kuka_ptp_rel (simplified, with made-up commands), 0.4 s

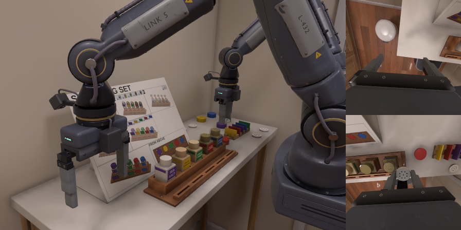R joints -21 32 1 113 -27 46 45, 395 -90 130, 0 0 -100, -6 -100 1, 40. L joints 8 28 -42 87 4 57 -46, 398 515 158, 0 0 -100, 0 -100 0, 110. Torso joints 578. Base. Camera 59 808 427, 51 -81 -29, -84 -54 3

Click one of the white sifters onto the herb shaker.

R: PTP_REL {A1 -3.26, A2 5.81, A3 0.44, A4 -4.84, A5 0.32, A6 0.12, A7 3.48}
R: GRIP(30.2)
L: PTP_REL {A1 -0.05, A2 -0.08, A3 -0.03, A4 0.10, A5 -0.04, A6 -0.04, A7 0.01}
